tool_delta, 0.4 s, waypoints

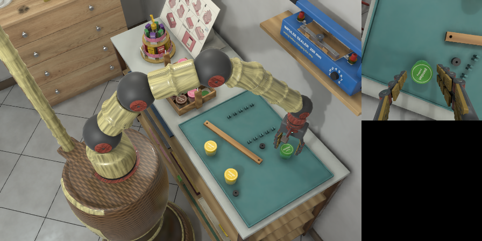R 336 1300 751, 1 100 0, -83 0 56, 72. Base. Camera 2199, -7 82 57, 100 8 0

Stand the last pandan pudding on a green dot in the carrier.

R501500508500500500477
